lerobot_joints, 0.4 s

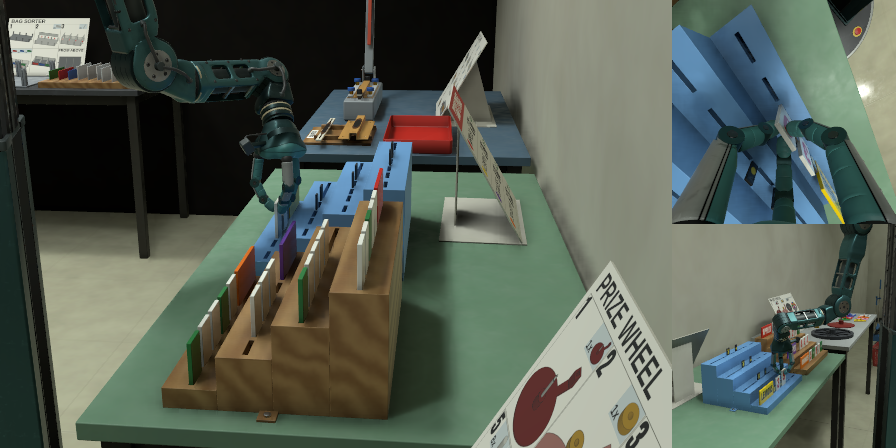R joints -29 7 80 -41 -102 -76, 377 77 79, -4 -7 -100, -18 98 -6, 9, tips 0 -13 152, 10 6 151, -11 7 152. Torso joints 844. Base. Camera 143 -1437 519, 21 93 -30, 97 -22 -1
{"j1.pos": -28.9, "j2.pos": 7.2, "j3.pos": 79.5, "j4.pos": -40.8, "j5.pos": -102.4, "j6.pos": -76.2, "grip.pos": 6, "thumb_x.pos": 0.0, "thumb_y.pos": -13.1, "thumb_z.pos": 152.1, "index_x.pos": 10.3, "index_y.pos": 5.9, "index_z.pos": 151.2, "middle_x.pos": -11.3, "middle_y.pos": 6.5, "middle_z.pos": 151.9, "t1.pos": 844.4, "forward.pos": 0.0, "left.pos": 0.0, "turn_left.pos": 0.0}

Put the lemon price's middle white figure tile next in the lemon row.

{"j1.pos": -28.8, "j2.pos": 7.3, "j3.pos": 78.7, "j4.pos": -40.8, "j5.pos": -101.8, "j6.pos": -75.7, "grip.pos": 0, "thumb_x.pos": 0.0, "thumb_y.pos": -9.7, "thumb_z.pos": 150.6, "index_x.pos": 2.6, "index_y.pos": 2.2, "index_z.pos": 147.4, "middle_x.pos": -6.2, "middle_y.pos": 3.6, "middle_z.pos": 149.2, "t1.pos": 844.4, "forward.pos": 0.0, "left.pos": 0.0, "turn_left.pos": 0.0}
